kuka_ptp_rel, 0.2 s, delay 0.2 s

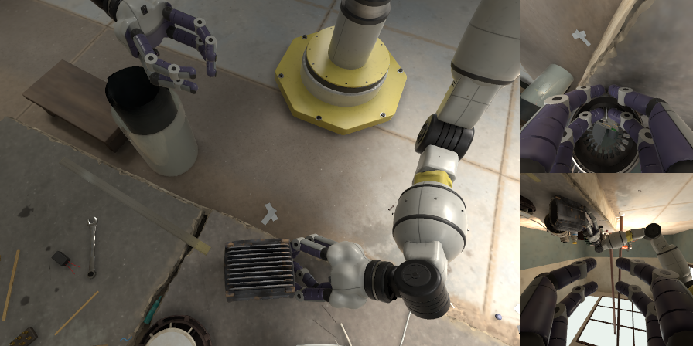R joints 102 56 -114 107 6 38 -24, 680 -112 536, 1 98 -17, -100 1 0, 39, tips 29 -33 235, 29 33 235, -29 33 235, -29 -33 234. L joints 36 11 10 83 52 -96 -129, 846 324 232, 26 -68 -68, 67 64 -38, 7, tips 30 16 234, 29 -16 235, -29 -17 234, -29 16 235. Torso joints 178. Camera 985 324 1072, -32 -26 -91, -64 77 1

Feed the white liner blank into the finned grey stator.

L: PTP_REL {A1 0.13, A2 0.02, A3 -0.05, A4 -0.21, A5 0.00, A6 0.05, A7 -0.06}
L: GRIP(0.1)
L: SET_thumb({thumb_x 0.0, thumb_y -4.1, thumb_z 0.6})
L: SET_index({index_x 0.0, index_y 6.1, index_z 0.0})
L: SET_middle({middle_x 0.0, middle_y 4.3, middle_z 0.2})
L: SET_ring({ring_x 0.0, ring_y -6.1, ring_z 0.0})
